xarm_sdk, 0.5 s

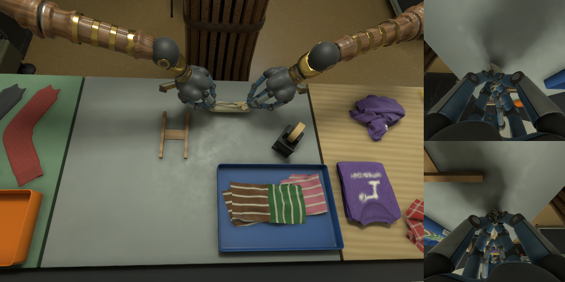R 366 -70 58, 1 48 -88, -70 63 34, 2, tips 0 -10 181, 15 2 181, -1 12 180, -13 1 181. L 365 100 68, 5 -54 -84, 65 65 -38, 4, tips 0 12 179, 13 -1 180, 0 -12 181, -13 -1 180. Base. Camera 824 -112 800, -37 7 -93, 1 100 7
right.set_servo_cartesian([366.4, -69.7, 58.2, 159.0, 20.0, -139.2])
right.set_gripper_position(8)
right.move_thumb(0.0, -9.7, 180.6)
right.move_index(14.6, 2.0, 181.0)
right.move_middle(-1.0, 11.7, 180.3)
right.move_ring(-13.2, 0.8, 181.2)
left.set_servo_cartesian([365.2, 100.1, 68.0, -155.5, 22.8, 144.9])
left.set_gripper_position(17)
left.move_thumb(0.0, 12.1, 178.9)
left.move_index(13.1, -0.6, 180.1)
left.move_middle(-0.4, -11.5, 181.1)
left.move_ring(-13.2, -0.7, 180.4)
base.move(0.0, 0.0, 0.0)

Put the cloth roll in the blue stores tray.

right.set_servo_cartesian([366.7, -69.9, 66.8, 159.0, 20.0, -139.2])
right.set_gripper_position(0)
right.move_thumb(0.0, 18.0, 161.7)
right.move_index(-25.0, 0.2, 152.2)
right.move_middle(0.3, -25.6, 152.4)
right.move_ring(27.1, -0.3, 151.9)
left.set_servo_cartesian([366.1, 99.7, 77.4, -155.4, 22.7, 144.4])
left.set_gripper_position(0)
left.move_thumb(0.0, -12.2, 162.6)
left.move_index(-23.4, 0.0, 152.4)
left.move_middle(0.5, 26.8, 151.3)
left.move_ring(25.9, 0.0, 151.8)
base.move(0.0, -0.2, 0.0)
